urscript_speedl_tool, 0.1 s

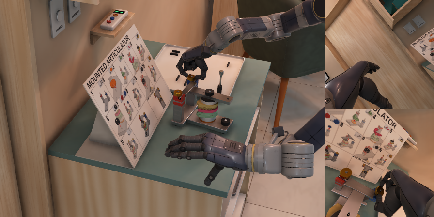R 125 936 1578, 0 100 0, -85 0 52, 12, tips 13 28 107, 17 65 109, 7 45 63, -10 43 56, -22 42 51. L 86 776 937, -65 74 17, 72 67 -19, 96, tips 15 12 123, 21 -106 124, 4 -106 125, -13 -107 122, -28 -104 102. Base. Camera 1054, 2 56 83, 100 -3 0

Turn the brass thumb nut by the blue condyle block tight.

speedl(in_tool([0.000, 0.000, 0.000, 0.00, 0.00, 0.00]), a=5) # right
rq_move(255) # right
set_thumb([0.000, 0.000, 0.000]) # right
set_index([0.000, 0.000, 0.000]) # right
set_middle([0.000, 0.000, 0.000]) # right
set_ring([0.000, 0.000, 0.000]) # right
set_little([0.000, 0.000, 0.000]) # right
speedl(in_tool([0.000, 0.000, 0.000, 0.00, 0.00, 0.00]), a=5) # left
rq_move(0) # left
set_thumb([0.000, 0.000, 0.000]) # left
set_index([0.000, 0.000, 0.000]) # left
set_middle([0.000, 0.000, 0.000]) # left
set_ring([0.000, 0.000, 0.000]) # left
set_little([0.000, 0.000, 0.000]) # left
set_base([0.000, 0.000, 0.00])
